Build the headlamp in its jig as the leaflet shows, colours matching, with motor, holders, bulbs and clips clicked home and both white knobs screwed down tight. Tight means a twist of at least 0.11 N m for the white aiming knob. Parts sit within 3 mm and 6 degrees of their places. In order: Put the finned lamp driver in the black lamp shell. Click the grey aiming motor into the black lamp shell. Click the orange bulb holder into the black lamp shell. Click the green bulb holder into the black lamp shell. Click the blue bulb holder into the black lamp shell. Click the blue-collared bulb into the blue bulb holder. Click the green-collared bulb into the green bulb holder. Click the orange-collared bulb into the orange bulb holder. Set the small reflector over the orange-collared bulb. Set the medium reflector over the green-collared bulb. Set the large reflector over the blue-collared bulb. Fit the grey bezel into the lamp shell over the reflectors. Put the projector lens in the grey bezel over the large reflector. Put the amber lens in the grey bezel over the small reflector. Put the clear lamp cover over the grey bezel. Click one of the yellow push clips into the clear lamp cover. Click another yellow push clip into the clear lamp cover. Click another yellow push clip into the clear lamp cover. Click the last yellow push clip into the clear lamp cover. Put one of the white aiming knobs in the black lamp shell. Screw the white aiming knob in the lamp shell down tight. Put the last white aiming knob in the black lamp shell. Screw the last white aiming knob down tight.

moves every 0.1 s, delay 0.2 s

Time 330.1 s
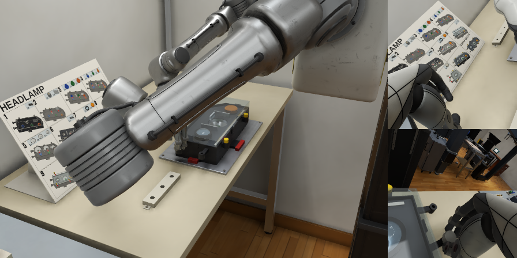C528 R486655516500600500523500403016t516535633i526567635m506567634r489543566e539569590 L448639473500600500558500419013t516470622i518428623m507453580r489456571e469573365

R503499501500548501500t502525490i497487496m499488495r500501497
R503498500499550501500t502524491m499489495r500501497e550534510
R503498499499551501500t501524491i498487496r500501498
R502498499500548501500t501523491r500501499
R501498500500532502500t501522492i498488496m500490496r500502499
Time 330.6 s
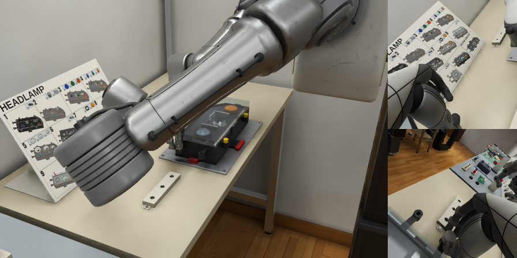C528 R486654517501600500455501411016t516535633i526568635m506567634r489545561e560581596 L448639473500600500558500419013t516470622i518428623m507453580r489456571e469573365

Rt501522492
Rt501521492i497489496
Rt501521492
R501498500500503500500t501525490i497487495m499488495
R501498499500518500500t503535483i497481492m499483492
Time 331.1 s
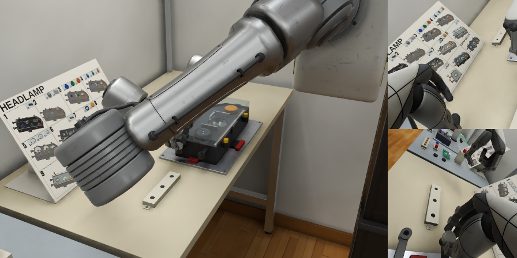C528 R486655517500600500426500433017t516535633i526567635m507567634r489547560e570592592 L448639473500600500558500419013t516470622i518428623m507453580r489456571e469573365

R501498499500532500500t503536482
R502498500500526500500t504539481i497479492m499481491
R502498499501512501500t504539481
R500498500t504538482
Rt504539481
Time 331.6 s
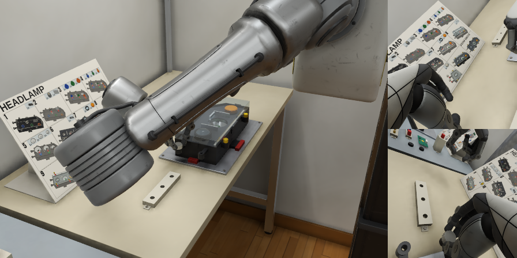C528 R486654517500600499408500460015t516535633i527566635m507567635r489547560e577603583 L448639473500600500558500419013t516470622i518428623m507453580r489456571e469573365

R501498500500503500500t504539481
R502498499500518500500t504539481
R502498499500532500500t504539481
R502498499500526500500t504539481
R501498499500512500500t504538481
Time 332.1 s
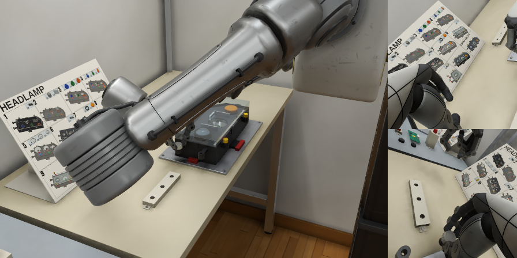C528 R486654517500600500403500476015t516535633i528566635m506566635r489547560e581611576 L448639473500600500558500419013t516470622i518428623m507453580r489456571e469573365

Rt504538481
Rt504538481
R501498500501503500500t504538481
R501498500501519500500t504538481
R502498499500533500500t504538481
